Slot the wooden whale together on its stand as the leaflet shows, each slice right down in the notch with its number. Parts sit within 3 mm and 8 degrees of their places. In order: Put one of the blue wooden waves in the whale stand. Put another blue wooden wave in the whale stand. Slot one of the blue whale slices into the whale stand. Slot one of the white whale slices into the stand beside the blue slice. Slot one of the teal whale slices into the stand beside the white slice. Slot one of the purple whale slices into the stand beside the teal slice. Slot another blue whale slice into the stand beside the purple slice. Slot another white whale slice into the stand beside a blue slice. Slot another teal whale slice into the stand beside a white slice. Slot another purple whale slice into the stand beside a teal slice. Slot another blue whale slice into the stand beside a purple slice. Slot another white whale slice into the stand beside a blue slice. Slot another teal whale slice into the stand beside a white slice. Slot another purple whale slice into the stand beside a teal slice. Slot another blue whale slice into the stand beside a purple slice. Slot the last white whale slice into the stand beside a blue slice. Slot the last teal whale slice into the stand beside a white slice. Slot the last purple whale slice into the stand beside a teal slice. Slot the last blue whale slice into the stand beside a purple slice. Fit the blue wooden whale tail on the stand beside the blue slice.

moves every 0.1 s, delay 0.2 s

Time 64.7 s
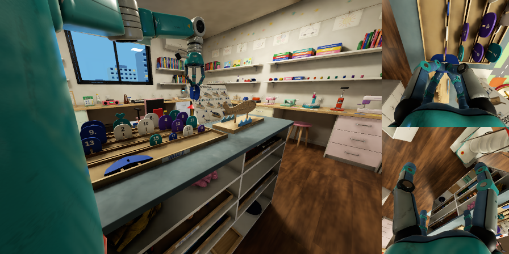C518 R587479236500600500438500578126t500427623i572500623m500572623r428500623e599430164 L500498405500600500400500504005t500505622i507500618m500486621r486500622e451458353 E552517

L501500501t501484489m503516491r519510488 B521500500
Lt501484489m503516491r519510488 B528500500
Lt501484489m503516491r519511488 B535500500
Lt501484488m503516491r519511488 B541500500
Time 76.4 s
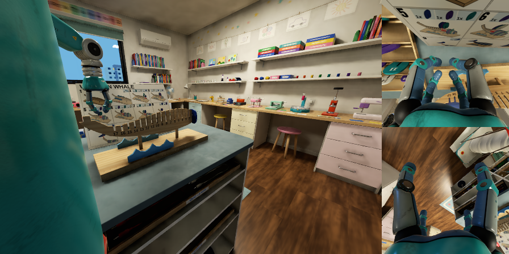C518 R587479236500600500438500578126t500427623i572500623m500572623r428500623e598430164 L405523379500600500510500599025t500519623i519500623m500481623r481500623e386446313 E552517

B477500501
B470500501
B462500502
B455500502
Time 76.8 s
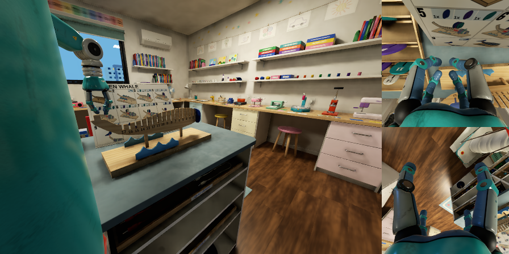C518 R587479236500600500438500578126t500427623i572500623m500572623r428500623e598430164 L405523379499600500510500599025t500519623i519500623m500481623r481500623e386446313 E552517

B448500503
B443500503
B438500503
B434500503
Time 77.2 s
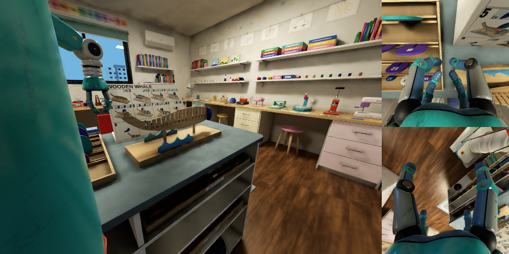C518 R587479236500600500438500578126t500427623i572500623m500572623r428500623e598430164 L405523379499600500510500599025t500519623i519500623m500481623r481500623e386446313 E552517

B431500503
B429500503
B429500503
B428500503
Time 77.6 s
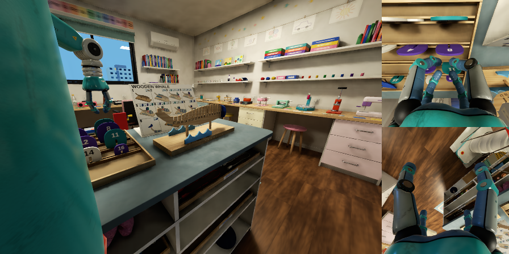C518 R587479236500600500438500578126t500427623i572500623m500572623r428500623e598430164 L405523379500600500510500599025t500519623i519500623m500481623r481500623e386446313 E552517

B429500503
B432500503
B434500503
B438500503
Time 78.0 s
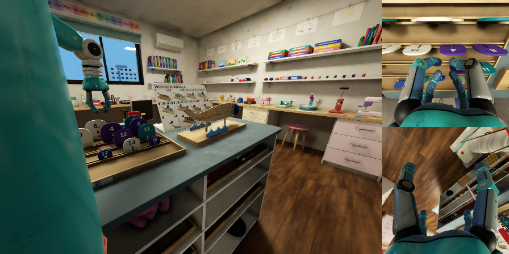C518 R587479236500600500438500578126t500427623i572500623m500572623r428500623e599430164 L405523379500600500510500599025t500519623i519500623m500481623r481500623e386446313 E552517

B442500504
B448499504
B455500503
B461500501
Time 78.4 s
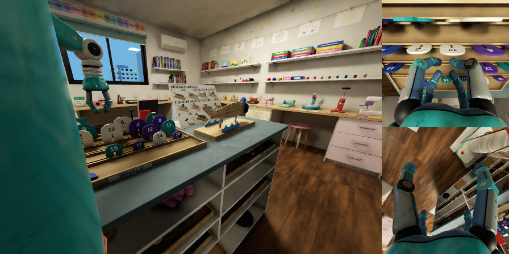C518 R587479236500600500438500578126t500427623i572500623m500572623r428500623e599430164 L405523379500600501510500599025t500519623i519500623m500481623r481500623e387446313 E552517

B468500501
B477500501
B484500501
hold
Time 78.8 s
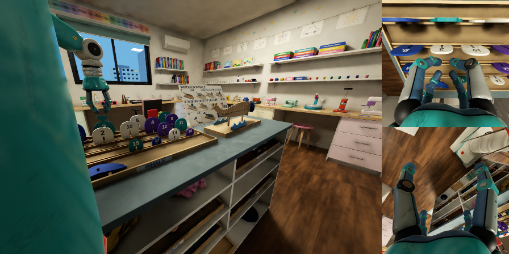C518 R587479236500600500438500578126t500427623i572500623m500572623r428500623e599430165 L405523379500600501510499599025t500519623i519500623m500481623r481500623e387446313 E552517

hold
hold
hold
hold
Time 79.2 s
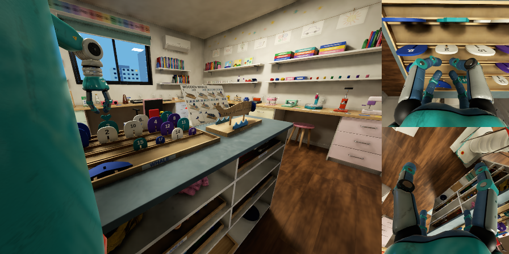C518 R587479236500600500438500578126t500427623i572500623m500572623r428500623e598430164 L405523379500600500510500599025t500519623i519500623m500481623r481500623e386446313 E552517

hold
hold
hold
hold
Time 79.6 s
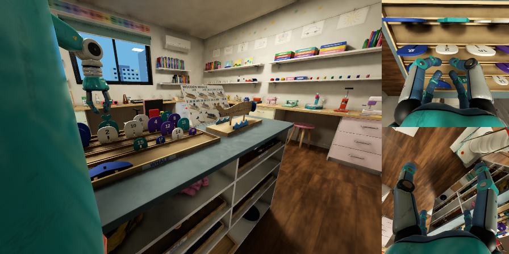C518 R587479236500600500438500578126t500427623i572500623m500572623r428500623e598430164 L405523379500600500510500599025t500519623i519500623m500481623r481500623e386446313 E552517

hold
L500508500
L501517502
L501522502
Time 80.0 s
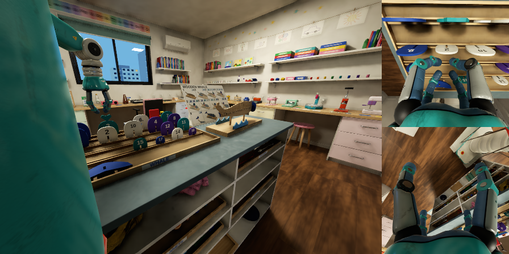C518 R587479236500600500438500578126t500427623i572500623m500572623r428500623e599430164 L405525379500600500510500599025t500519623i519500623m500481623r481500623e387446314 E552517

L500523502
L501524501
L501523501t500497500i498500501m500502500r503500500
L500518501500501499500t500495498i495500498m500506498r506500498
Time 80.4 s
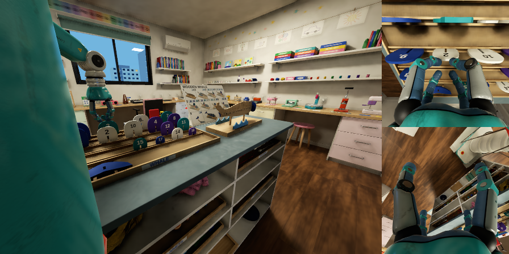C518 R587479236500600500438500578126t500427623i572500623m500572623r428500623e599430164 L405535380500600500510500599025t500519623i519500623m500481623r481500623e389448318 E552517

L499513500t500498500i498500500m500502500r502500500
L500506500
hold
L500499500
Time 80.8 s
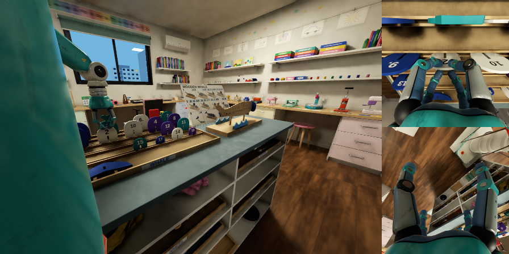C518 R587479236500600500438500578126t500427623i572500623m500572623r428500623e599430164 L405541380500600500511500599019t500516623i516500623m500484623r484500623e390449321 E552517

Lt500495500i496500500m500504500r504500500
Lt500494500i495500500m500505500r505500500
Lt500494500i495500500m500505500r505500500
Lt500494500i495500500m500506500r505500500
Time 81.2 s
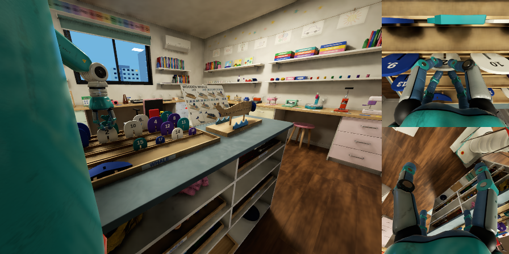C518 R587479236500600500438500578126t500427623i572500623m500572623r428500623e599430164 L405541380500600500511500599013t500513624i514500623m500486623r486500623e390449321 E552517

Lt500499500i495500500m500501500r501500500
Lt500495497i495500497m500506497r506500497
Lt500489493i486500491m500516490r516500491
Lt500483489i478500485m500524484r524500485
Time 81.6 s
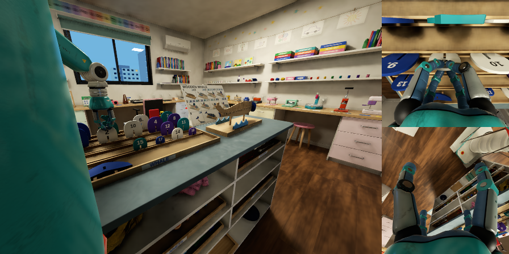C518 R587479236500600500438500578126t500427623i572500623m500572623r428500623e598430164 L405541380500600500511500599009t500511624i511500624m500488624r487500624e390449321 E552517

Lt500482488i477500484m500526482r525500483
Lt500483489m500524483
hold
hold
L500488500
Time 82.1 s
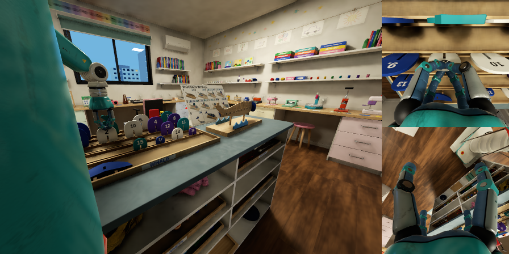C518 R587479236500600500438500578126t500427623i572500623m500572623r428500623e599430164 L405541380500600500511500599005t500509623i509500622m500490623r490500623e390449321 E552517

L500476500
L503462500500499500500e493496487
L509453501500496500500e494496488
L521450504500487500500e499495495
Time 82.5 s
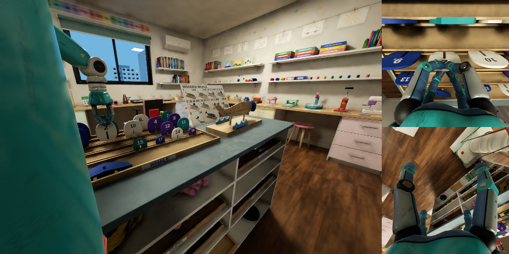C518 R587479236500600500438500578126t500427623i572500623m500572623r428500623e599430164 L406532380500600500511500599005t500509623i509500622m500490623r490500623e388448317 E552517

L534452507499477500500e505497505
L548464510499472500500
L556477512500472500500
L560485513500472500500
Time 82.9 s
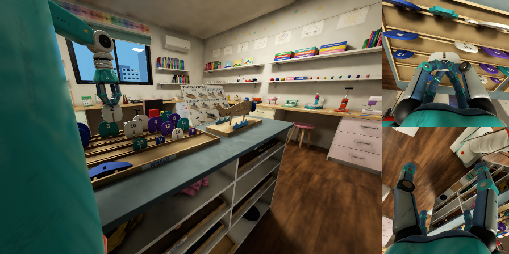C518 R587479236500600500438500578126t500427623i572500623m500572623r428500623e599430164 L420513384500600500482500598005t500509623i509500622m500490623r490500623e390447319 E552517

L561486513499471500500
L562486513499471500500
L562486513500471500500
L561487513500471500500
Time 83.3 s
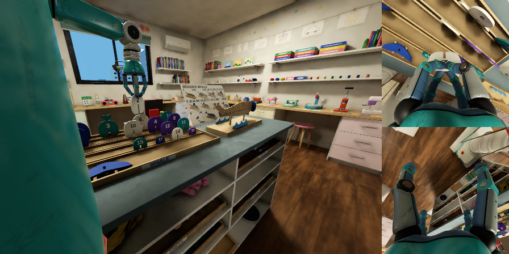C518 R587479236500600500438500578126t500427623i572500623m500572623r428500623e598430164 L446507390500600500443500582005t500509623i509500622m500490622r490500623e401452334 E552517

L561486513500471499500e544514530
L561486513501471499500
L561486513501472500500
L560487512500472500500
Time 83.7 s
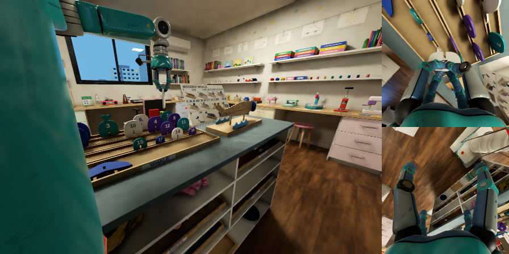C518 R587479236500600500438500578126t500427623i572500623m500572623r428500623e598430164 L473502396500600500414500551005t500509623i509500622m500490622r490500623e420458347 E552517

L557487512500473500500
L548488510500477500500
L537491507500482500500
L521494503501490500500
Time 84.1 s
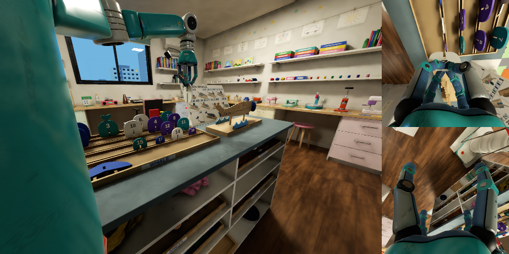C518 R587479236500600500438500578126t500427623i572500623m500572623r428500623e598430164 L497497401500600499401500515005t500509623i509500622m500490622r490500623e446460353 E552517

L506497501
hold
hold
hold
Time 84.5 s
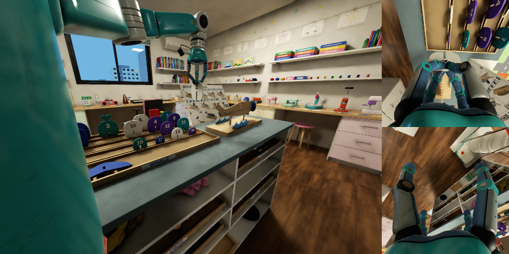C518 R587479236500600500438500578126t500427623i572500623m500572623r428500623e598430164 L503496402500600500400500506005t500509623i509500622m500490622r490500623e453460353 E552517

B504500500
B511500500
B519500500
B528500500
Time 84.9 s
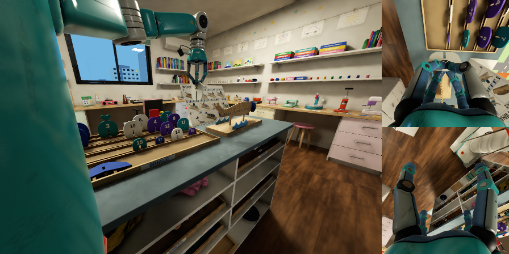C518 R587479236500600500438500578126t500427623i572500623m500572623r428500623e599430165 L503495402500600500400500506005t500509623i509500622m500490622r490500623e453460354 E552517

B536500500
B543500500
B549500500
B555500500
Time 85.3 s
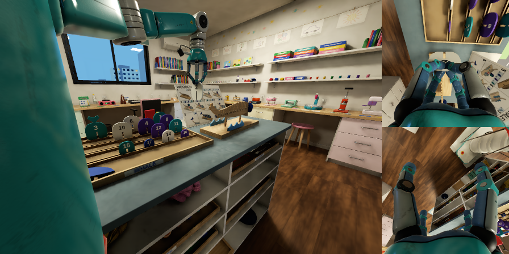C518 R587479236500600500438500578126t500427623i572500623m500572623r428500623e599430164 L503496402500600500400500506005t500509623i509500622m500490622r490500623e453460353 E552517

B561500500
B565500500
B568500500
B571500500
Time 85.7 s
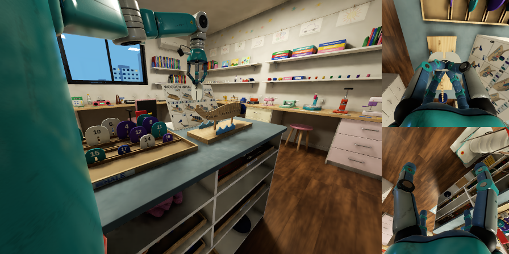C518 R587479236500600500438500578126t500427623i572500623m500572623r428500623e598430164 L503496402500600500400500506005t500509623i509500622m500490622r490500623e453460353 E552517

B572500500
B572500500
B570500500
B568500500
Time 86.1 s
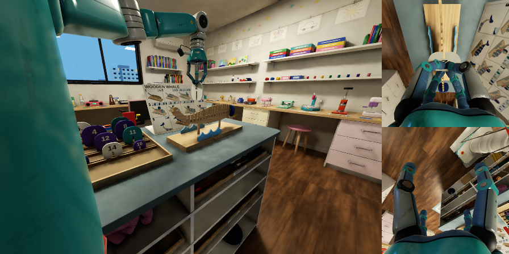C518 R587479236500600500438500578126t500427623i572500623m500572623r428500623e598430164 L503496402500600500400500506005t500509623i509500622m500490622r490500623e452460353 E552517

Lm499524484r524500483 B566500500
B561500500
B557500500
Lm499524484 B550500500
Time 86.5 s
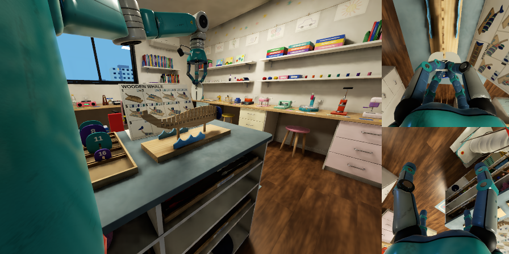C518 R587479236500600500438500578126t500427623i572500623m500572623r428500623e598430164 L503496402500600500400500506005t500509623i509500622m500490623r490500622e452460353 E552517

Lm499524484 B544500500
Lm499524484 B538500499
Lm499524484 B529500499
Lm499524484 B520500499
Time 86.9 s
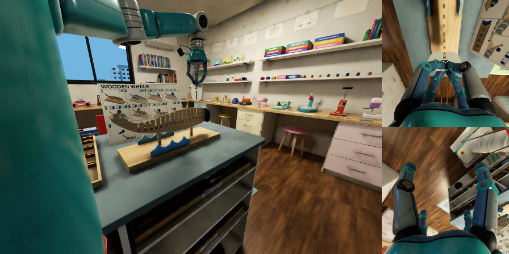C518 R587479236500600500438500578126t500427623i572500623m500572623r428500623e598430164 L503496402500600500400500506005t500509623i509500622m500490623r490500622e452460353 E552517

Lm499524484 B513500500
Lm499524484
Lm499524484
Lm499524484
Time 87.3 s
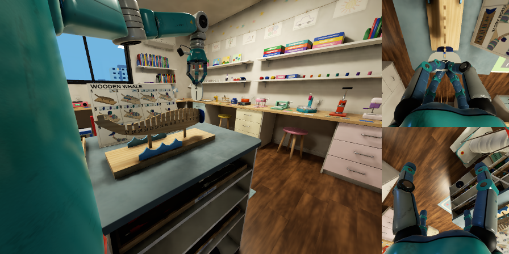C518 R587479236500600500438500578126t500427623i572500623m500572623r428500623e598430164 L503496402500600500400500506005t500509623i509500622m500490623r490500622e452460353 E552517

Lm499524484
Lm499524484
Li478500485m498524483r524500482
Lm498524483
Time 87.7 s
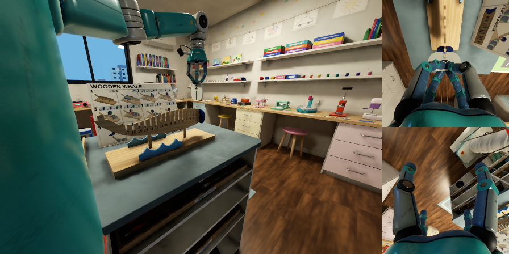C518 R587479236500600500438500578126t500427623i572500623m500572623r428500623e598430164 L503496402500600500400500506005t500509623i509500622m500490623r490500622e453460353 E552517

Lm498524484
Lm498524484
Lm498524484
Lm498524484
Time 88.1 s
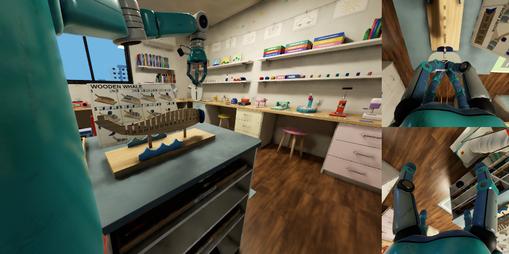C518 R587479236500600500438500578126t500427623i572500623m500572623r428500623e598430164 L503496402500600500400500506005t500509623i509500622m500490623r490500622e453460353 E552517

Lm498524484
Lm498524484
Lm498524484
Lm498524484
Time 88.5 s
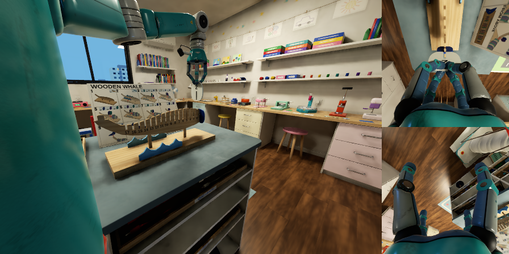C518 R587479236500600500438500578126t500427623i572500623m500572623r428500623e598430164 L503496402500600500400500506005t500509623i509500622m500490623r490500622e453460353 E552517

Lt499484490m498524484
Lm498524484
L499500499m498524484
L499505499m498524484
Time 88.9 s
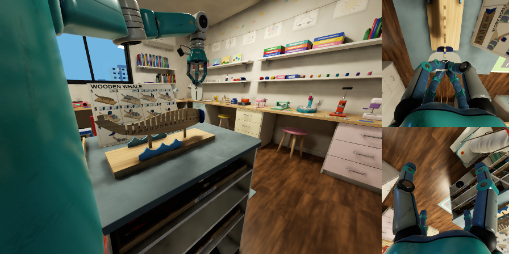C518 R587479236500600500438500578126t500427623i572500623m500572623r428500623e598430164 L503496402500600500400500506005t500509623i509500622m500490623r490500622e453460353 E552517

L499510499501499500500m498524484
L499513499m498524484
L499515499m498524484
L499517499m498524484
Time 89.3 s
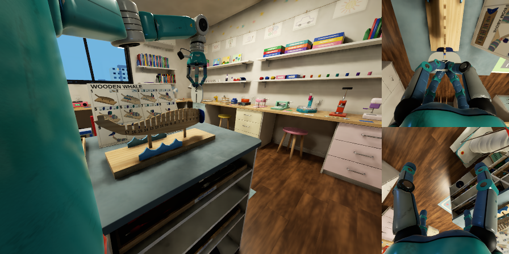C518 R587479236500600500438500578126t500427623i572500623m500572623r428500623e598430164 L503500402499600501400499505005t500509623i509500622m500490623r490500622e451462354 E552517

L499519499m498524484
L499520500m498524484
L499518500m498524484
L499514499t499484490m498524484
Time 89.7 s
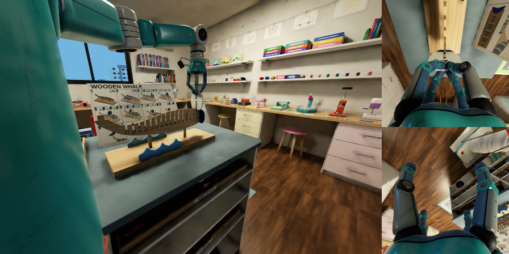C518 R587479236500600500438500578126t500427623i572500623m500572623r428500623e598430164 L502509402500600501400499505005t500509623i509500622m500490623r490500622e449465354 E552517

L499509499t499484490m498524484
L499504499t499484490m498524484
Lt499484490m498524484
Lt499484490m498524484
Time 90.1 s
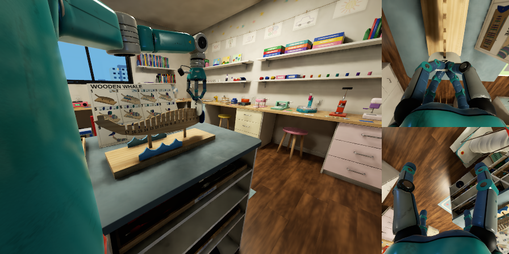C518 R587479236500600500438500578126t500427623i572500623m500572623r428500623e598430164 L502514402500600501400499505005t500509623i509500622m500490623r490500622e448467354 E552517

Lt499484490m498524484
Lt499484490m498524483
Lt499484490m498524483
Lt499484490m498524483
L499500500t499484490m498524483
L500502500t499484490m498524483
L500504500t499484490m498524483
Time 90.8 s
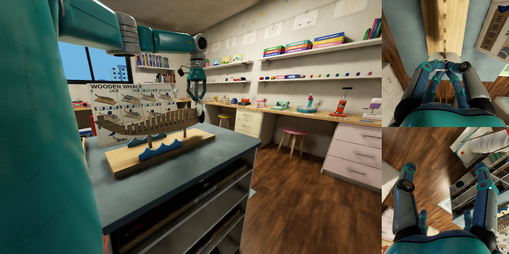C518 R587479236500600500438500578126t500427623i572500623m500572623r428500623e598430164 L502514402500600501400500505005t500509623i509500622m500490623r490500622e448467354 E552517

L499507500t499484490m498524483
L499511500t499484490m498524483
L499514499t499484490m498524483
L500514499t499484490m498524484
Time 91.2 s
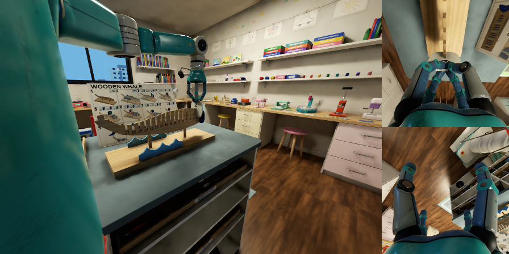C518 R587479236500600500438500578126t500427623i572500623m500572623r428500623e598430164 L502517402499600501400499505005t500509623i509500622m500490623r490500622e448469355 E552517

L499511500t499484490m498524484
Lt499484490m498524483
Lt499484490m498524483
Lt499484490m498524484
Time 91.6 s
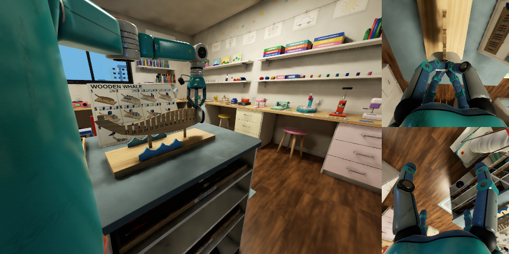C518 R587479236500600500438500578126t500427623i572500623m500572623r428500623e598430164 L502522402499600501400499505005t500509623i509500622m500490623r490500622e447471355 E552517

Lt499484490i479501486m498524484
Lt500489494i485500491m498516490r517500489
Lt500497499i496500498m500504498r504500498
Lt500501500i501500500m500499500r499500500
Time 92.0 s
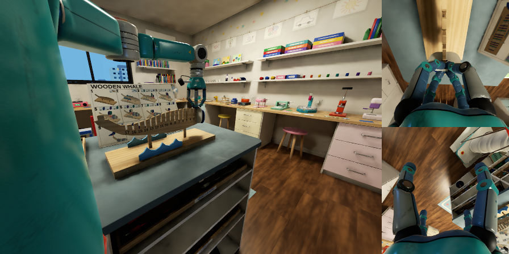C518 R587479236500600500438500578126t500427623i572500623m500572623r428500623e598430164 L502522402500600501400499505005t500509623i509500622m500490623r490500622e447471355 E552517

Lt500502500i503500500m500498500r498500500
L500499499t500503499i504500500m500497499r497500499
Lt500506499i506500500m500495499r495500499
Lt500508500i509500501m500493500r493500500
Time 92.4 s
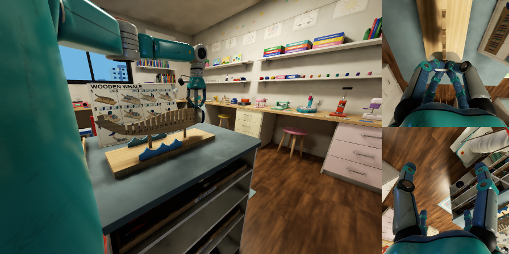C518 R587479236500600500438500578126t500427623i572500623m500572623r428500623e598430164 L502522402499600501400499505010t500511623i511500622m500487623r487500623e447471355 E552517

Li510500502
Li504500501m500497501r497500501
Lt500501500
Li499500500
